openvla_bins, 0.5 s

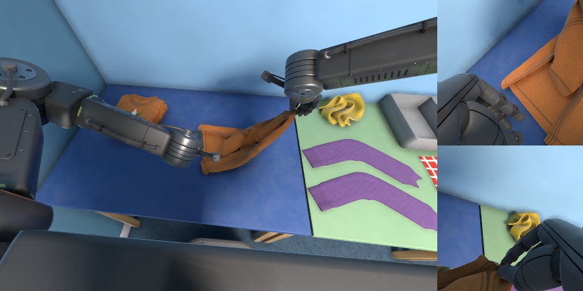R 219 -104 529, 0 54 84, 69 -61 38, 0, tips 15 41 102, 16 52 106, 2 41 104, -11 41 102, -23 42 92. L -66 19 596, 0 53 85, -5 85 -53, 8, tips 10 -30 104, 21 -50 108, 2 -51 107, -11 -52 103, -25 -52 94. Base. Head 4 57. Camera 1377, 0 -54 -84

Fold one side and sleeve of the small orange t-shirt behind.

128 128 128 128 128 128 0 128 128 128 128 128 128 128 128 128 128 128 128 128 128 128 146 146 134 137 128 128 147 129 133 128 126 122 126 130 123 126 129 123 127 129 121 126 128 128 128 128 128
